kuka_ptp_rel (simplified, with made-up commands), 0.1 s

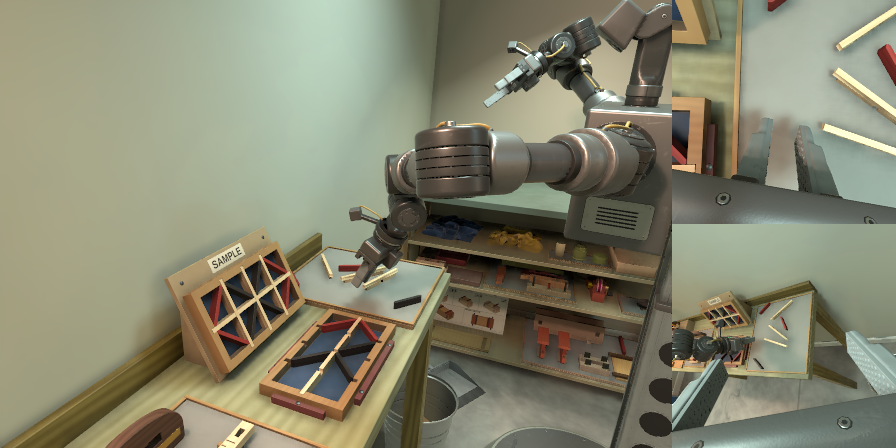R joints 127 43 -59 143 -74 11 14, 392 -108 452, 56 59 -58, 42 -80 -42, 110. L joints 103 66 -117 126 -58 -27 -39, 494 398 66, 47 -1 -88, -2 -100 0, 22. Torso joints 726. Camera 32 1214 509, 52 -79 -32, -83 -55 2

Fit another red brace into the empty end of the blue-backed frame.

R: PTP_REL {A1 0.01, A2 -0.02, A3 0.00, A4 0.06, A5 0.00, A6 -0.02, A7 0.07}
L: PTP_REL {A1 0.51, A2 -4.89, A3 -1.23, A4 -0.84, A5 -2.03, A6 -1.06, A7 8.76}
